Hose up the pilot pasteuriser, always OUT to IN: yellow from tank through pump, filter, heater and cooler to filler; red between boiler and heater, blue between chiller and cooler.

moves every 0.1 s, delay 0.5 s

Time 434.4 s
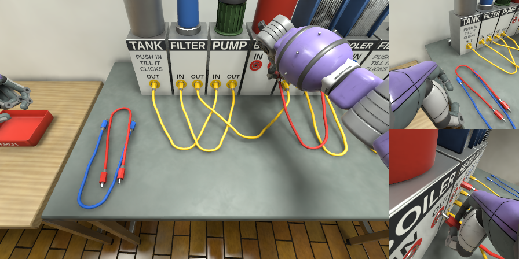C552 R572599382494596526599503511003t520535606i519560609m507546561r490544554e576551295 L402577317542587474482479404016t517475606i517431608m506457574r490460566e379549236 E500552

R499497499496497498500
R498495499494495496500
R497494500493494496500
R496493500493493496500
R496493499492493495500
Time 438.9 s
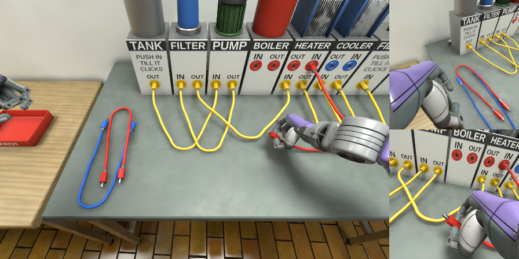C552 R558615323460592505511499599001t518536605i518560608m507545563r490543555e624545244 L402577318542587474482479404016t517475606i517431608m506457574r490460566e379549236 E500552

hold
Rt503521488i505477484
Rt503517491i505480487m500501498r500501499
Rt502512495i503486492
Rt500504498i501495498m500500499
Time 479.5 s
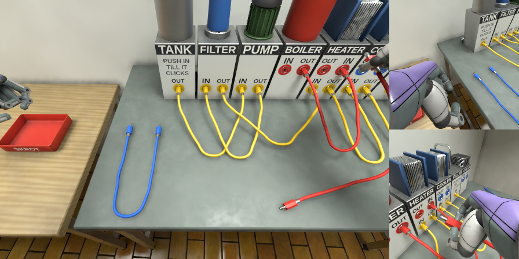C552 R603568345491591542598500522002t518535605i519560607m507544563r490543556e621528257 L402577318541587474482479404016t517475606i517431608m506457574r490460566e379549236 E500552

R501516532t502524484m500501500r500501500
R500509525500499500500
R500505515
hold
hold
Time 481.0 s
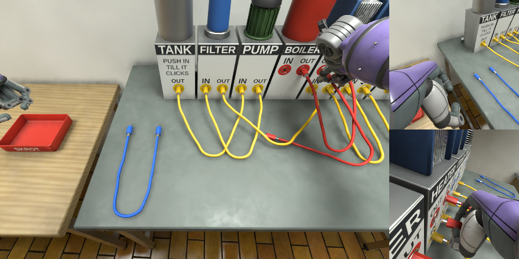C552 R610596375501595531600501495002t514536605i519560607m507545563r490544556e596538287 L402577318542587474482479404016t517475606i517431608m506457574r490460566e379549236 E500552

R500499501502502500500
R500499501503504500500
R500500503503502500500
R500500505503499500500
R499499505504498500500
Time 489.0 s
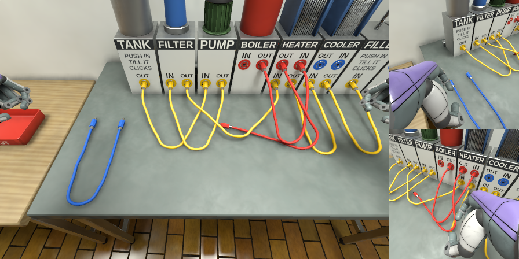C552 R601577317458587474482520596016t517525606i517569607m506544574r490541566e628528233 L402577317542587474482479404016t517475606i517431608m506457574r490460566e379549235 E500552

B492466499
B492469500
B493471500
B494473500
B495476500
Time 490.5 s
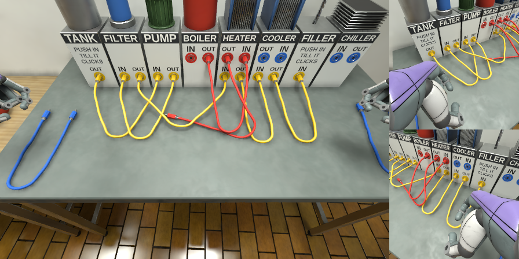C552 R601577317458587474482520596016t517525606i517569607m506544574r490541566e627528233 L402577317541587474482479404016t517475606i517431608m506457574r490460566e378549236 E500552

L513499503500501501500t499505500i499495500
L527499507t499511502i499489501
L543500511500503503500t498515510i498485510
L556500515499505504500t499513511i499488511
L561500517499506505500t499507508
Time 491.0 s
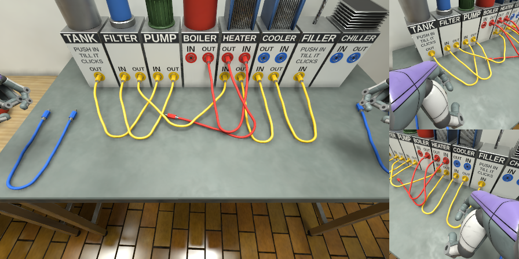C552 R601577317458587474482520596016t517525606i517569607m506544574r490541566e628528233 L402577317542587474482479404016t517475606i517431608m506457574r490460566e379549236 E500552

L563502517500506506500t498503504
L563504516501507507500t499501502
L562506516501507507500t501500500
L561508516500507507500
L560510516500508507500
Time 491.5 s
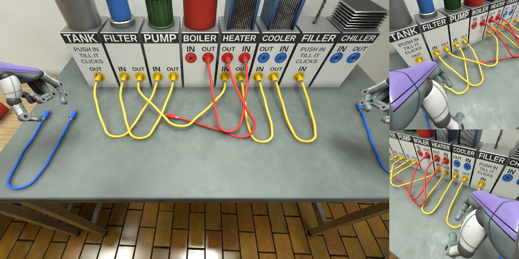C552 R601577317458587474482520596016t517525606i517569607m506544574r490541566e628528233 L425577324534589470477477405042t515492617i515414618m506456574r490460566e384555248 E500552

L561512516501508507500
L559514515501508507500
L559518514501508507500
L558521514502508507500
L557526513503508507500
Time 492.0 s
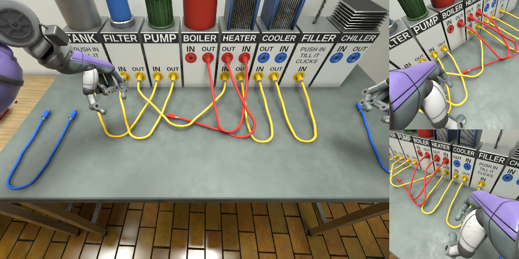C552 R601577317458587474482520596016t517525606i517569607m506544574r490541566e628528233 L458581332517593466468473409042t516492618i515414619m506456574r490460566e402562272 E500552

L553529512502507506500
L544530509502504504500
L533530506501503503500
L520529503501501501500
L509525501
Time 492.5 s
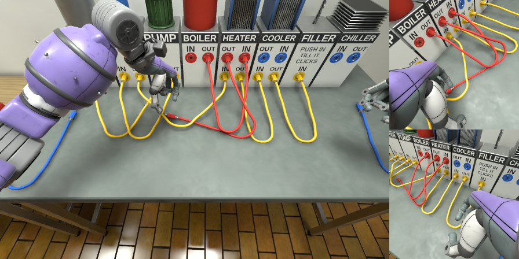C552 R601577317458587474482520596016t517525606i517569607m506544574r490541566e628528233 L488591340499594467458470414042t516493618i515414619m506456574r490460566e427564288 E500552

L502516500
hold
hold
hold
L505512501
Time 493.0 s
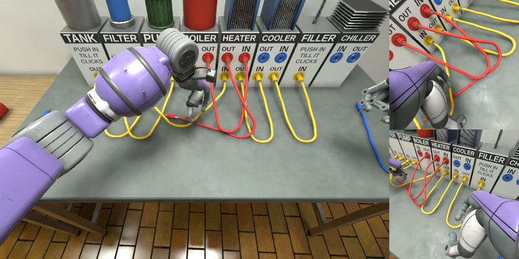C552 R601577317458587474482520596016t517525606i517569607m506544574r490541566e628528233 L504606343493595468456469416042t516493618i515414619m506456574r490460566e440568290 E500552

L510524503
L509527502
L504521502
L501515500
L501509497
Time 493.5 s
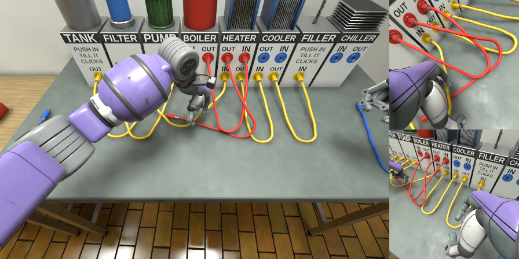C552 R601577317458587474482520596016t517525606i517569607m506544574r490541566e628528233 L505609344493595469456469416042t516493618i515414619m506456574r490460566e441569290 E500552

L500505491
L500502484
L500501474
L501501466i500499501e484510490
L503501460
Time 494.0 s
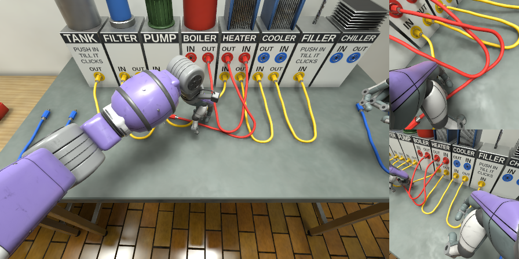C552 R601577317458587474482520596016t517525606i517569607m506544574r490541566e628528233 L507619344493595469456469416042t516493618i515414619m506456574r490460566e444572288 E500552

L504501457
L504501455
L504501455i500501500
L504501462
L503500471
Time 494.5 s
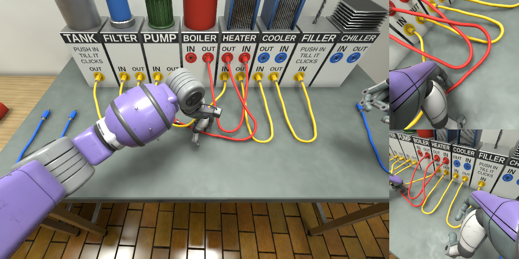C552 R601577317458587474482520596016t517525606i517569607m506544574r490541566e628528233 L508619329494595470456470415043t516493618i515413619m506456574r490460566e438577283 E500552

L502495487
L500488501
L498476506
L495466505
L491459503
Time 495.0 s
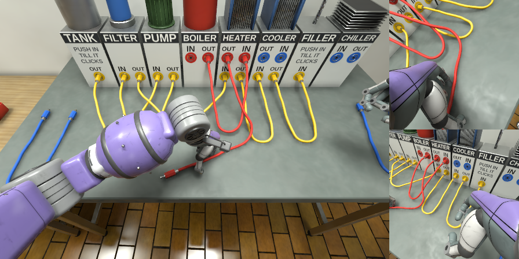C552 R601577317458587474482520596016t517525606i517569607m506544574r490541566e628528233 L510619309494595470456470415043t516493618i515413619m506456574r490460566e434583276 E500552

L488458501e494482514
L491474500e495487509
L497491500
hold
hold
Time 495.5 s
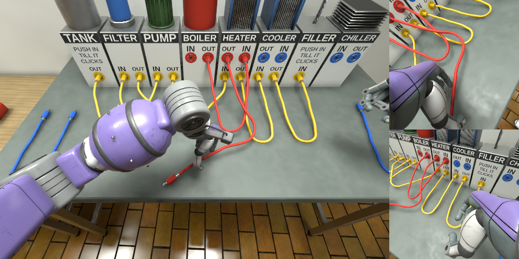C552 R601577317458587474482520596016t517525606i517569607m506544574r490541566e628528233 L508605310494595469456469416043t516493618i515414619m506456574r490460566e434579280 E500552

hold
hold
hold
hold
hold
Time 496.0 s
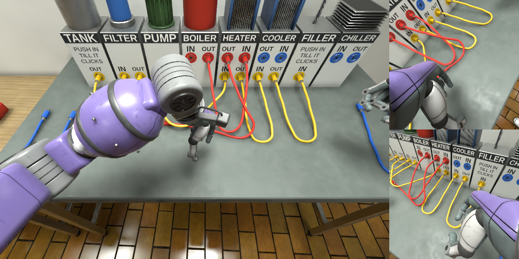C552 R601577317458587474482520596016t517525606i517569607m506544574r490541566e628528233 L506599310493595469456469416042t516493618i515414619m506456574r490460566e432576283 E500552

hold
hold
L487495501t500495494i500505492
L472489502499499499500t501489488i501511488
L455483504499496496500t501489490i501511490
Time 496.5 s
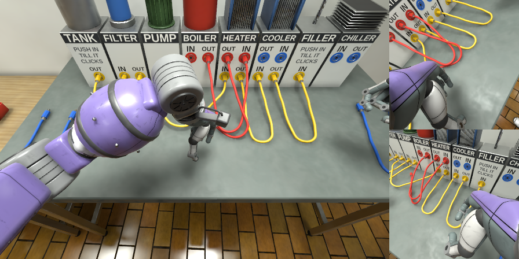C552 R601577317458587474482520596016t517525606i517569607m506544574r490541566e628528233 L506599310493595469456469416042t516493618i515414619m506456574r490460566e433576283 E500552

L445480504499494495500t501490494i501510496
L437479504499493493500t501495498i501506499
L436480504498492492500i500504500
L436482505498491492500t500499500i500502500
L437484505499491492500
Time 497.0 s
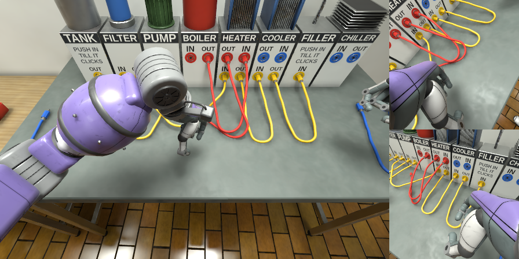C552 R601577317458587474482520596016t517525606i517569607m506544574r490541566e628528233 L495595311496595468457470415027t516483608i516424608m506456574r490460566e423574280 E500552

L435485504499490491500t500499500
L434487504499490491500t500497499i501504498m500500499r500500499
L433489504500490491500t500498500i500501500m500500501r500501500
L436491504500491492500t500497499i500503499m500500499r500500499
L434492504500492492500t500500501i499498501m500500501r500500501
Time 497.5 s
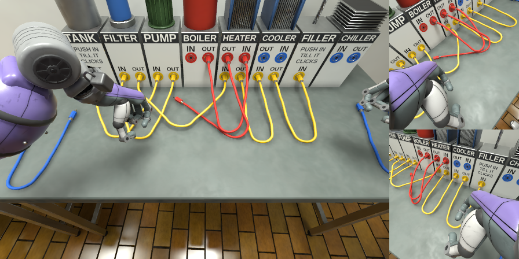C552 R601577317458587474482520596016t517525606i517569607m506544574r490541566e628528233 L462584313515593467467474409018t517477606i517431608m506456574r490460566e396567262 E500552

L437494504500493493500
L442496504501495496500
L450498503501497498500
L460499503
L471500502r500500499
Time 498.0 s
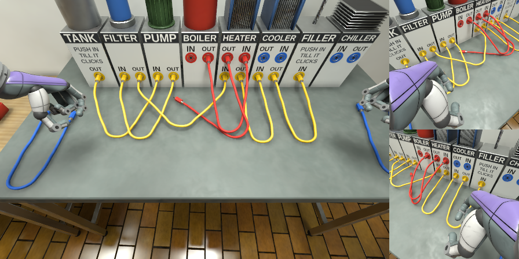C552 R601577317458587474482520596016t517525606i517569607m506544574r490541566e628528233 L427578315536589471479478405014t517474606i517433607m506457574r490460566e381553239 E500552

L485500501
hold
hold
hold
hold
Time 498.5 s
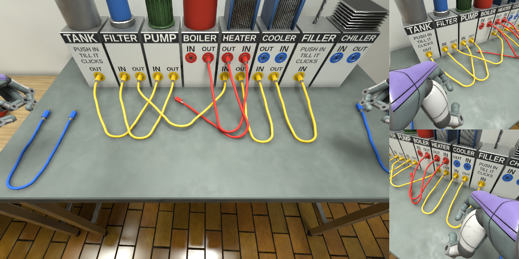C552 R601577317458587474482520596016t517525606i517569607m506544574r490541566e628528233 L403577316542587475483480404016t517475607i517431608m506457575r490460566e379550234 E500552

B501503500
B502508500
B504513500
B506518500
B508523500
B509526501
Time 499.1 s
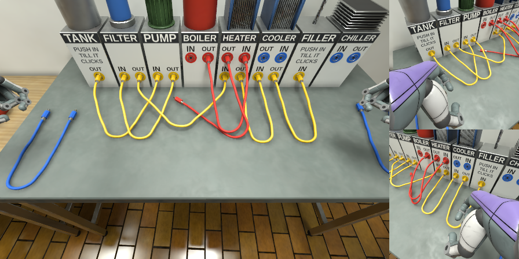C552 R601577317458587474482520596016t517525606i517569607m506544574r490541566e627528233 L402577316542587474483480404016t517475607i517431608m506457575r490460566e378549234 E500552

B510530501
B510533501
B511535500
B512537500
B513537500
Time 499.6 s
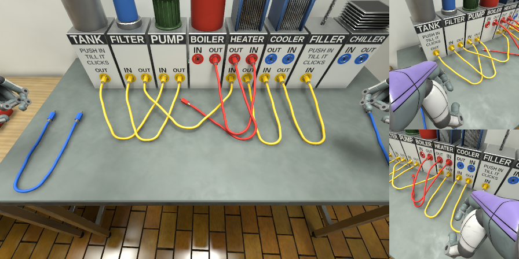C552 R601577317458587474482520596016t517525606i517569607m506544574r490541566e626528233 L402576316541587474483480404016t517475607i517431608m506457575r490460566e377549235 E500552

B512537501
B511535501
B511534501
B511532500
B510528500
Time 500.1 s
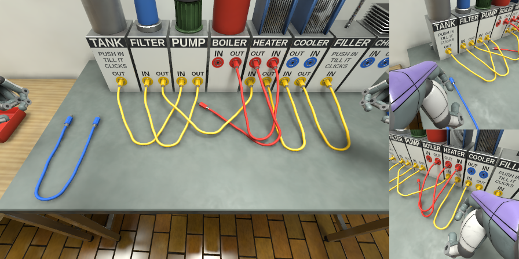C552 R601577317458587474482520596016t517525606i517569607m506544574r490541566e626528234 L402577316542587474483480404016t517475607i517431608m506457575r490460566e377549235 E500552

B508525500
B506521500
B505516500
B504510500
B502505500
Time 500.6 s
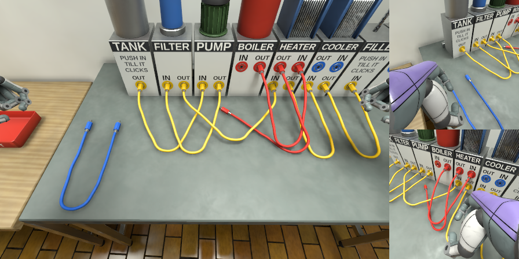C552 R601577317458587474482520596016t517525606i517569607m506544574r490541566e627528233 L402577316542587474483480404016t517475607i517431608m506457575r490460566e378549235 E500552

hold
hold
hold
hold
R498500502
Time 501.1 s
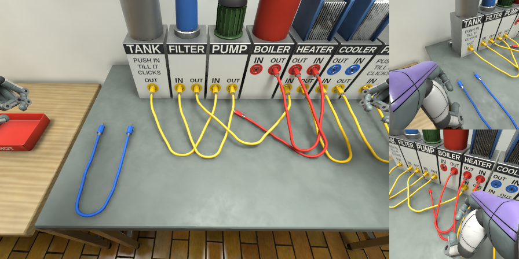C552 R601577317458587474482520596016t517525606i517569607m506544574r490541566e628528233 L402577316542587474483480404016t517475607i517431608m506457575r490460566e379549234 E500552

R490497507501502500500
R479495515501506501500
R466496525503512501500
R455500532504518501500
R450506535505522502500
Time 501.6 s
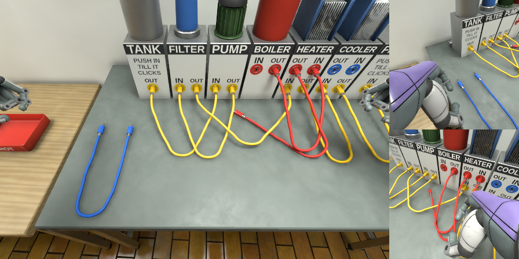C552 R601577317458587474482520596016t517525606i517569607m506544574r490541566e628528233 L402577316542587474483480404016t517475607i517431608m506457575r490460566e379549234 E500552

R451513534506523502500
R452521532507524501500
R454526531507524501500
R452526531508525501500
R455525530507525500500e475522549
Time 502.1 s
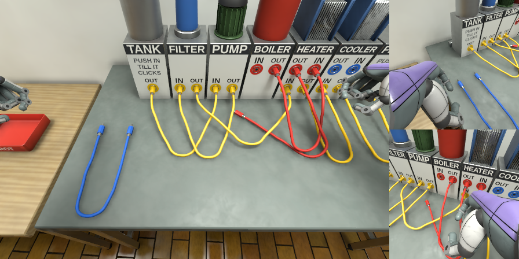C552 R585576330453587487503516599016t517525606i517569607m506544574r490541566e626530241 L402577316542587474483480404016t517475607i517431608m506457575r490460566e379549234 E500552

R463535525506521499500
R475547519505514499500
R486552511503507500500
R492548507501503500500
R495538504e487517507
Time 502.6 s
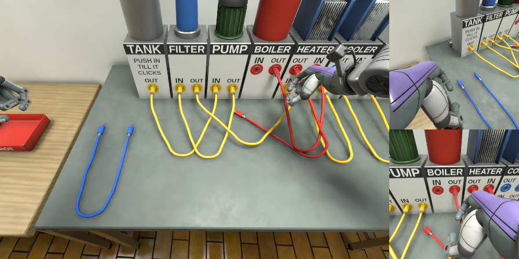C552 R559588348452586519544505590016t517525606i517569607m506544574r490541566e618539261 L402577316541587474483480404016t517475607i517431608m506457575r490460566e379549234 E500552

R496530503e490512506
R499515502
R500507500
hold
hold
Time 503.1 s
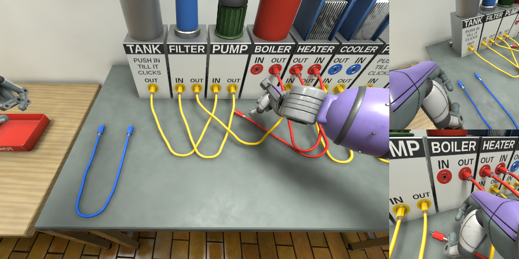C552 R548611356457585531559501581016t517525606i517569607m506544574r490541566e607553271 L402576316541587474483480404016t517475607i517431608m506457575r490460566e379549234 E500552

R491510508
R482519516
R484520514
R493513506
R499509501
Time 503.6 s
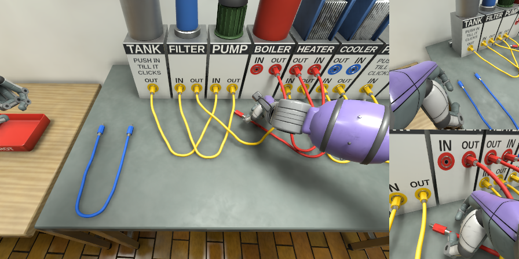C552 R548617356457585531559500581016t517525606i517569607m506544574r490541566e606555272 L402576316542587474483480404016t517475607i517431608m506457575r490460566e379549234 E500552

R499506500
R499504501
hold
R499502500
Rm500500502
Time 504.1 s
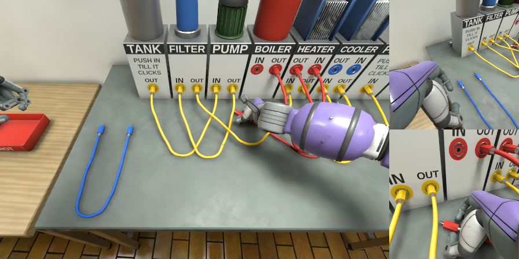C552 R542624361457585531559500580016t517525606i517569607m506544574r490541566e599560276 L402576316542587474483480404016t517475607i517431608m506457575r490460566e379549234 E500552

Rt500503500i500498500
Rt500505500i500495500
hold
Rt500503500i500495500
Ri501495500
Rt500502500i501495500
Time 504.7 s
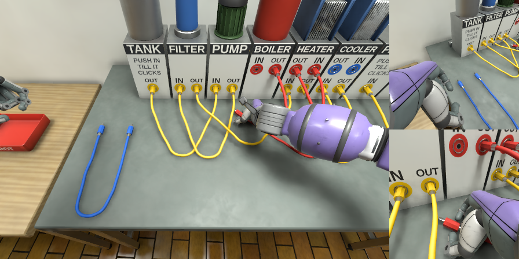C552 R542625362457585531559500580015t517525606i517568607m506543573r490540565e599561277 L402576316542587474483480404016t517475607i517431608m506457575r490460566e379549234 E500552

Rt500498500i501495500m500500501
Ri500495500
Rt501510496i501491495m500500499r500500499
Rt502522490i503483488m500500497r500500497
Rt504529483i506477482m500500497
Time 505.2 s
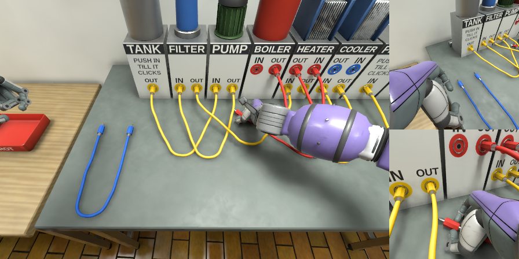C552 R542625362457585531559500580007t517530607i518561608m506543573r490540565e599561277 L402576316542587474483480404016t517475607i517431608m506457575r490460566e379549234 E500552

Rm500500497r500500497
Rm500500497r500500497
Rt503523486i505479486m500500497
Rt502522487i504480487m500500497r500501497
R501500500t503525484i505476484m500500497
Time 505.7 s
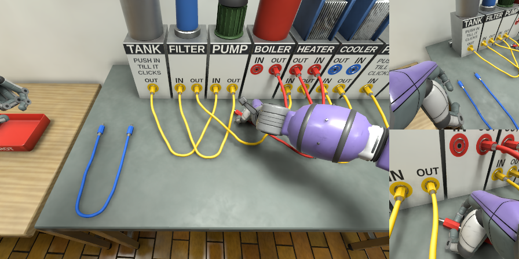C552 R542625362457585531559500580003t518532606i519557607m506544570r490541563e599561277 L402576316542587474483480404016t517475607i517431608m506457575r490460566e379549234 E500552

R501495500t503526482i506475482m500500497r500501497
R501487500
R502477500500503499500t503523486i505477484m500501498r500501498e505487502
R503470498499507499500t502518490i504481488m500501498r500501498e504485504
R505465497497514497500t502514492i503484490m500501498r500501498e500486507
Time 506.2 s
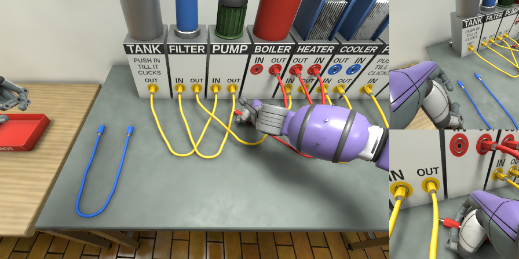C552 R542625361457585531559500580002t518534606i519558608m506544566r490542559e599561276 L402576316542587474483480404016t517475607i517431608m506457575r490460566e379549234 E500552

R507463497496520496500t502513493i503485491r500501498e494488512
R507464499496523496500t502516491i503482488r500501500e488489516
R507470500495524496500t503519489i503480486e484491518
R508474502494524497500t503521487i504478484m500500501r500500501e480492520
R508477503494524497500t505523485i505476481e477493520
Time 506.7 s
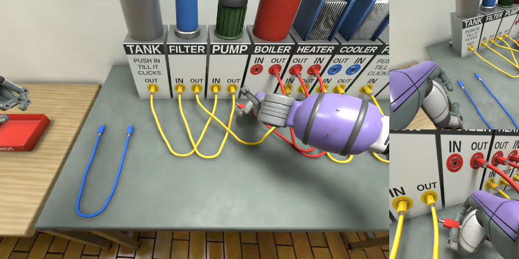C552 R544613361463586534568500573003t517534606i519559609m506545562r490543555e600555278 L402577316542587474483480404016t517475607i517431608m506457575r490460566e379549234 E500552

R507480507494524497500t505525483i506474479e473493520
R507484511494524498500t505525484e470492520
R507490516494521499500
R506495520495518499500
R504501521497510499500
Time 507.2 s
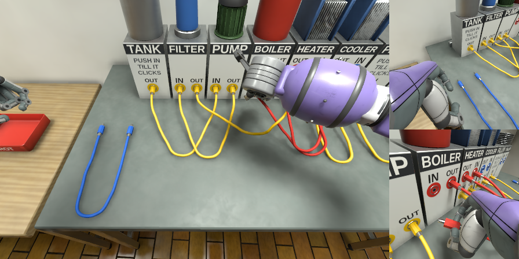C552 R549597361484591538593500538002t516534605i519559609m506545562r490544555e592550287 L402576316542587474483480404016t517475607i517431608m506457575r490460566e379549234 E500552

R502505518499504499500
R501504511
hold
hold
hold
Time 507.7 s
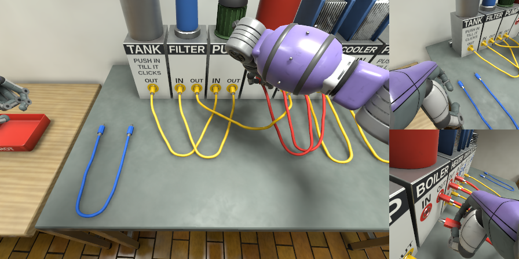C552 R553593370498595532600500505002t516535605i518559608m506545563r490544555e576547296 L402577316541587474483480404016t517475607i517431608m506457575r490460566e379549234 E500552

hold
hold
R500500502499503500500
R500501503498506500500
R500501504497507500500
R500501503497506500500
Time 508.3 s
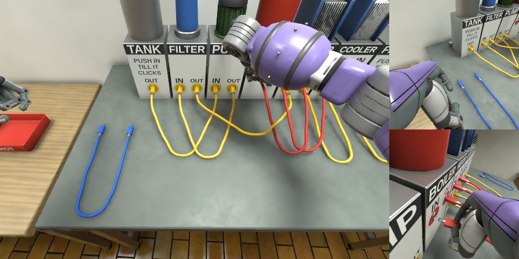C552 R553594373499595532600500504002t516535605i518559608m506545563r490544555e574547297 L402577316542587474483480404016t517475607i517431608m506457575r490460566e379549234 E500552

R501500501498504500500
R500500500
hold
hold
R500499501501500500500
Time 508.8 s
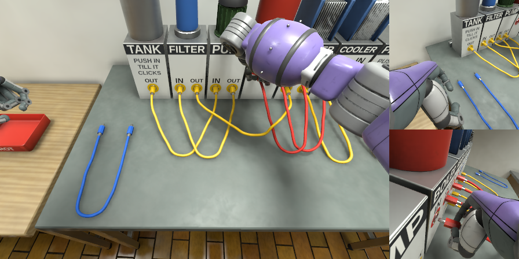C552 R553595374501596529600500495002t516535605i518559608m506545563r490544555e568547299 L402577316542587474483480404016t517475607i517431608m506457575r490460566e379549234 E500552

R500499502
R500500503502500500500
R500500504503499500500
R500500505503498500500
R500499505503498500500
R499499503502498500500
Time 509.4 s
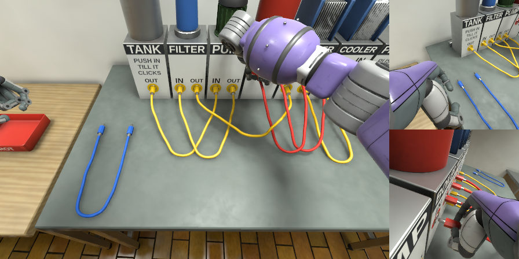C552 R553595374502596529600500494002t516535605i518559608m506545563r490544555e567547299 L402577316542587474483480404016t517475607i517431608m506457575r490460566e379549234 E500552

R499499502501499500500t506524485
hold
hold
R498499505503498500500
R496499508506496500500
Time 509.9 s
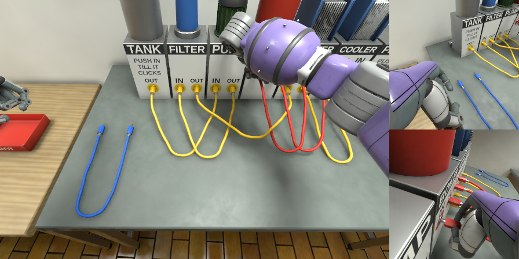C552 R553594377501594534600500496002t516535605i518559609m506545563r490544555e568547299 L402577316542587474483480404016t517475607i517431608m506457575r490460566e379549235 E500552

R495498510505496500500
R493497511
R492496513
R490496515
R491497515
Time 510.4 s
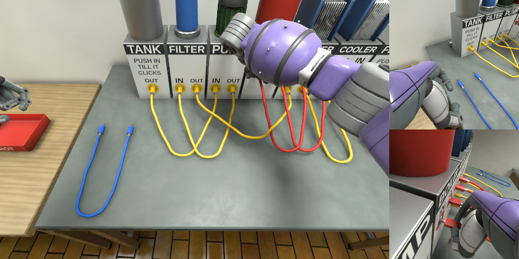C552 R553594378500593537600500498002t517535605i518559609m506545563r490544555e569548298 L402577317542587474483480404016t517475607i517431608m506457575r490460566e379549235 E500552

R491497516
R491497515
hold
hold
R497498505
